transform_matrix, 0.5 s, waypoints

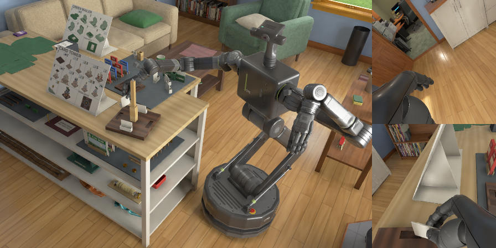R 623 -456 115, 54 41 -74, 36 -90 -24, 0, tips 15 40 124, 23 53 125, 7 53 125, -10 42 56, -22 42 51. L 276 428 294, 0 0 -100, -86 -50 0, 96, tips 15 12 123, 21 -106 124, 4 -106 125, -13 -107 122, -28 -104 102. Base. Camera 1300 1058 1183, -47 -64 -60, -83 55 7
right matrix: 0.763 0.362 0.536 0.623 0.141 -0.902 0.408 -0.456 0.631 -0.236 -0.739 0.115; gripper: 0.000; thumb: 0.015 0.040 0.124; index: 0.023 0.053 0.125; middle: 0.007 0.053 0.125; ring: -0.010 0.042 0.056; little: -0.022 0.042 0.051
left matrix: 0.505 -0.863 0.003 0.276 -0.863 -0.505 -0.004 0.428 0.004 0.000 -1.000 0.294; gripper: 0.096; thumb: 0.015 0.012 0.123; index: 0.021 -0.106 0.124; middle: 0.004 -0.106 0.125; ring: -0.013 -0.107 0.122; little: -0.028 -0.104 0.102
base: 0.000 0.000 0.000

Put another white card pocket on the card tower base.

right matrix: 0.709 0.566 0.421 0.679 0.295 -0.780 0.552 -0.428 0.641 -0.267 -0.720 0.096; thumb: 0.016 0.050 0.121; index: 0.023 0.047 0.123; middle: 0.006 0.048 0.122; ring: -0.011 0.042 0.056; little: -0.021 0.041 0.052
left matrix: 0.505 -0.863 0.003 0.277 -0.863 -0.505 -0.004 0.429 0.005 0.000 -1.000 0.293
